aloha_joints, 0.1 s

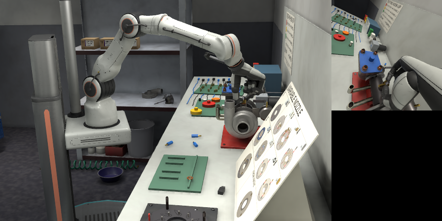R joints 42 31 74 19 80 -106, 638 -323 976, 3 6 -100, 88 47 5, 6, tips 25 46 154, 25 84 156, 9 64 89, -15 61 79, -31 60 72. Torso joints 427. Base. Camera 27 -1835 1450, 17 94 -30, 98 -19 -3
[0.737, 0.547, 1.289, 0.335, 1.394, -1.855, 0.05, 0.025, 0.046, 0.154, 0.025, 0.084, 0.156, 0.009, 0.064, 0.089, -0.015, 0.061, 0.079, -0.031, 0.060, 0.072, 0.427, 0.000, 0.000, 0.000]

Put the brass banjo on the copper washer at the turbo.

[0.737, 0.547, 1.288, 0.334, 1.394, -1.855, 0.00, 0.025, 0.048, 0.154, 0.025, 0.083, 0.156, 0.009, 0.064, 0.089, -0.015, 0.062, 0.079, -0.030, 0.059, 0.072, 0.427, 0.000, 0.000, 0.000]
